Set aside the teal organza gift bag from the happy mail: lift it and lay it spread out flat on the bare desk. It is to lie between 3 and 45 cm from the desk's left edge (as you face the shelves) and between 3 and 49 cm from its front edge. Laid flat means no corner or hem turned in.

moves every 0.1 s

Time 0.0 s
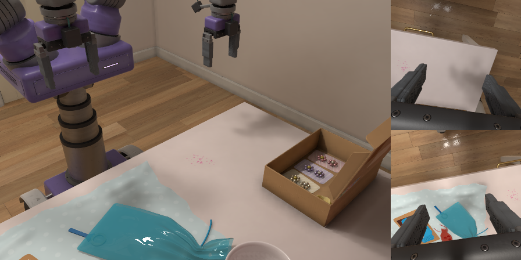C534 R434588430500600500575500566094e374503466 L521606497500600500575500566094e479511547

R500500500500500500496
R503503496499499499500
R507509491498498498488
R514516482496497495500
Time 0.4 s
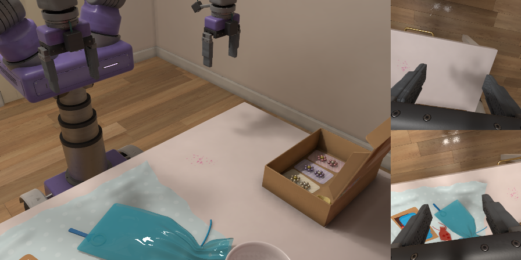C534 R436591428502600498574500568082e375503465 L521606497500600500575500566094e479511547

R521523474494496493488
R525528468493495492500
R527531466492495491490
R527532465492495490500
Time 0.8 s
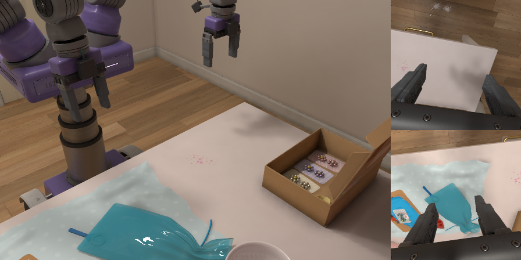C534 R447603414515598488569498573062e382510458 L521606497500600500575500566094e479511547

R528531465492494490491
R528531464492494490500
R528531465492494490490
R528530465491494489500
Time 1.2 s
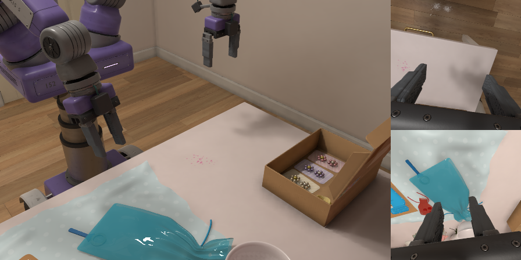C534 R457615401528594481563498578043e388521449 L521606497500600500575500566094e479511547

R528530465491494489492
R527531466492494490500
R526532467493495491496
R524534469493496493500
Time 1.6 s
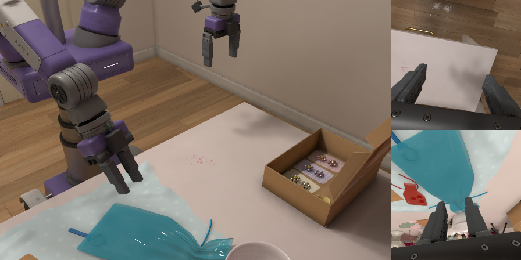C534 R470630385543586473555499584031e393537440 L521606497500600500575500566094e479511547

R522536472494497494500
R519537477496498495500
R515536481498499497500
R511531486
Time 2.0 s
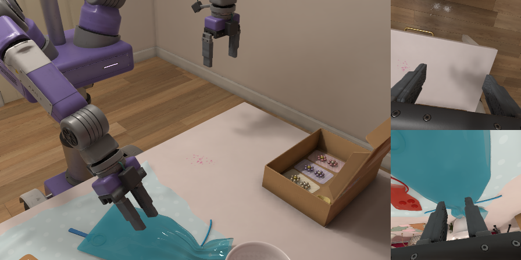C534 R477644376548582470552500585031e398558436 L521606497500600500575500566094e479511547

R507523490
R504514495
hold
R500501499500500500497
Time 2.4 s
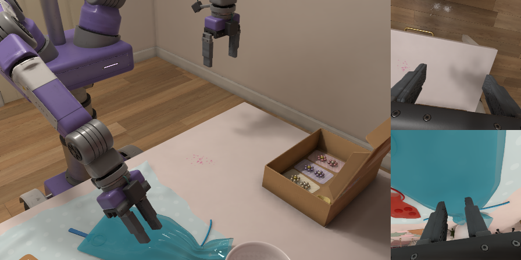C534 R479650374549582470553500585031e400568436 L521606497500600500575500566094e479511547

hold
hold
R500500500500500500496
R500500500500500500490
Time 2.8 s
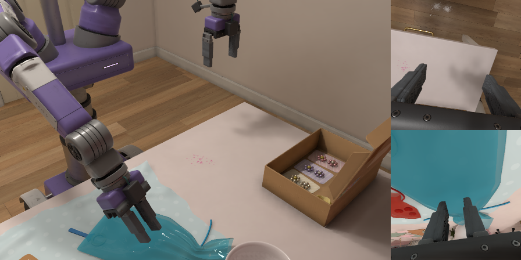C534 R478651373549582470552500585021e400568436 L521606497500600500575500566094e479511547

R500500500500500500503
hold
hold
hold
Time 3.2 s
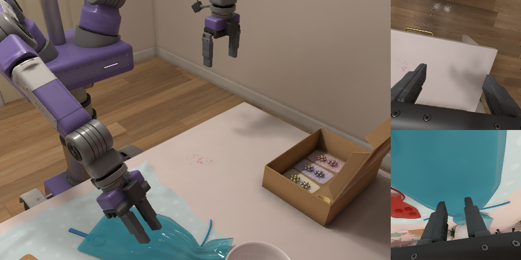C534 R479651373549582470552500585030e400568436 L521606497500600500575500566094e479511547

hold
R500501500
R500503500
R500505500
R500506500
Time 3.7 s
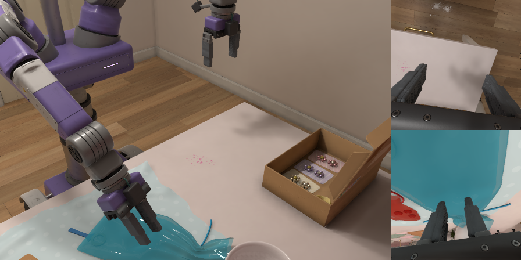C534 R479652374549582470552500585030e401569436 L521606497500600500575500566094e479511547

R500506500
R500506500
R500506500
R500506500
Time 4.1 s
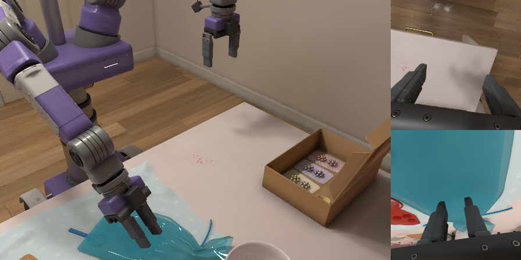C534 R479655374549582470552500585030e401571436 L521606497500600500575500566094e479511547

R500505500
R500505500
R500507500
R500500500
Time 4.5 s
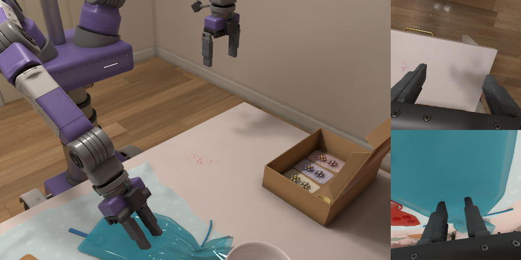C534 R479655373549582470553500585030e401573436 L521606497500600500575500566094e479511547

hold
hold
hold
hold
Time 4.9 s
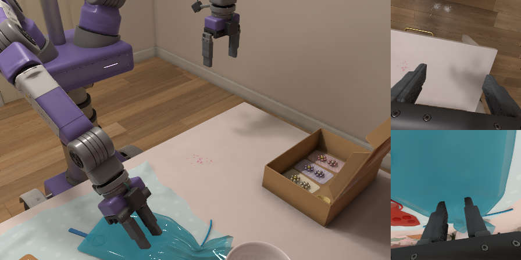C534 R479655374549582470552500585030e401572436 L521606497500600500575500566094e479511547

hold
R500502500
R500503500500500500495
hold
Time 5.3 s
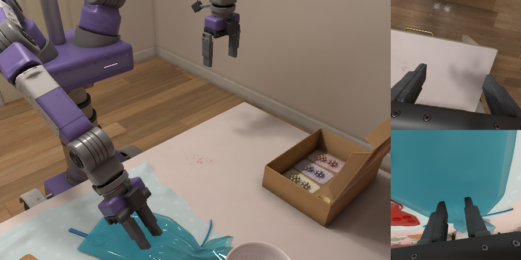C534 R479655373549582470553500585030e401572436 L521606497500600500575500566094e479511547

hold
R500503501500500500495
hold
R500503501500500500495
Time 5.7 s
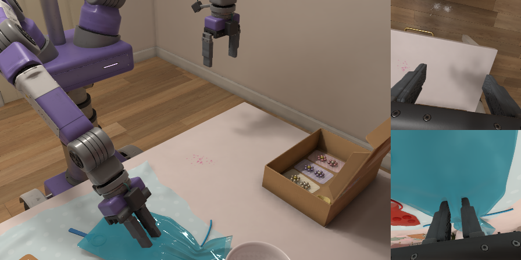C534 R479655373549582470553500585016e401572436 L521606497500600500575500566094e479511547

hold
R500503501500499500495
hold
R499503500501500501497
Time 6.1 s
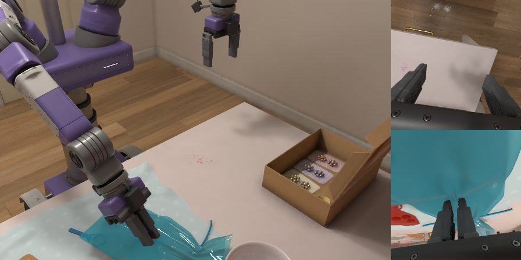C534 R479655373549581470552500585009e401572436 L521606497500600500575500566094e479511547

hold
R500503501500500500497
R500503501500500500500
hold
R500502500
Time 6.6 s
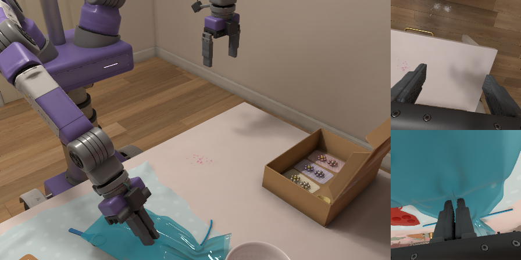C534 R479655373549582470552500585008e401572436 L521606497500600500575500566094e479511547

R500498500
R500491500
R500480500
R499471500
